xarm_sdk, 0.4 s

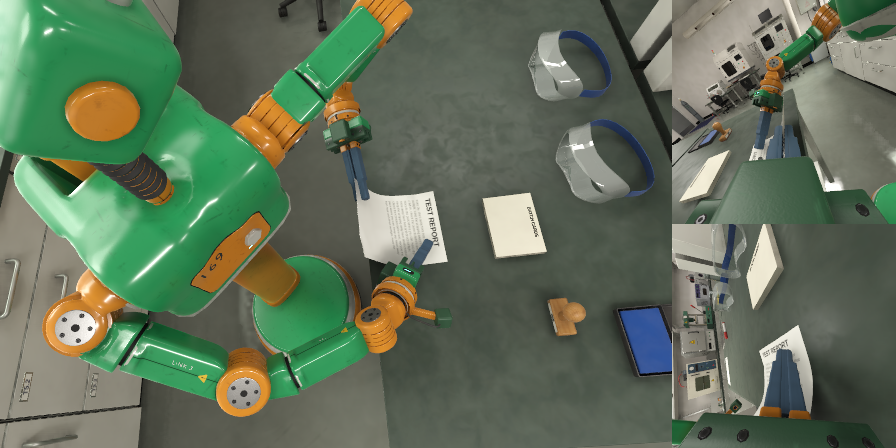R 312 242 866, -15 82 -55, 10 -55 -83, 0. L 169 229 939, 76 -61 -21, -64 -67 -38, 2. Camera 407 18 1610, -33 19 -93, 75 64 -13
right.set_servo_cartesian([311.8, 241.8, 866.1, -123.7, 0.2, 10.2])
right.set_gripper_position(0)
left.set_servo_cartesian([169.4, 229.4, 939.4, -119.2, -64.6, -101.8])
left.set_gripper_position(17)

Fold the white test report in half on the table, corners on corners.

right.set_servo_cartesian([311.7, 241.7, 864.0, -124.0, 0.3, 10.3])
right.set_gripper_position(3)
left.set_servo_cartesian([182.5, 244.4, 952.3, -158.4, -77.1, -63.7])
left.set_gripper_position(0)
